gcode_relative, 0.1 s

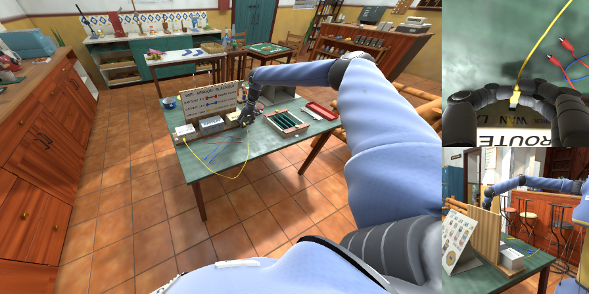R 930 -401 42, 1 13 -99, -30 95 12, 6, tips 0 -14 156, 15 13 160, -15 14 160. Base. Camera 136 -26 710, 67 -17 -72, -24 -97 0

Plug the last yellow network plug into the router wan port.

G91 G1 X1.7 Y0.3 Z0.5 A0.0 B0.0 C0.0 S0.0
